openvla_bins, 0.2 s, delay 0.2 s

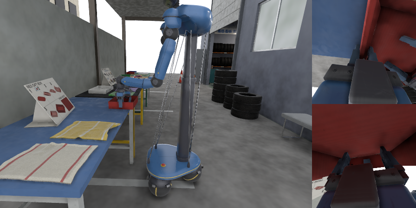R -303 -4 1567, -5 89 -46, 100 4 -4, 93. L -307 13 1463, -3 96 27, 5 -27 96, 26. Base. Camera 1232, 3 -97 -26

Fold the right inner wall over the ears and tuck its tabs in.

128 128 128 128 128 128 254 128 129 127 123 128 128 46 128 128 128
